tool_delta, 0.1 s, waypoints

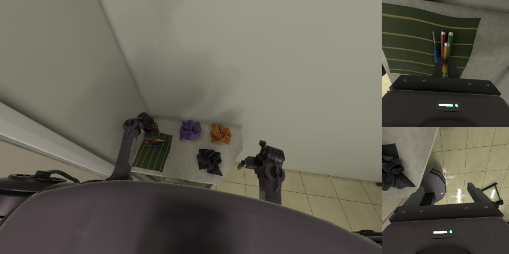R 319 693 176, 0 100 0, 99 0 -15, 110. L -236 746 386, 0 100 0, 12 0 99, 13. Base. Head 9 57. Camera 1598, 0 84 54, 100 0 0

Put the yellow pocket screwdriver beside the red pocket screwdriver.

R500499500 L518499507500500500497 B500500500 E503497
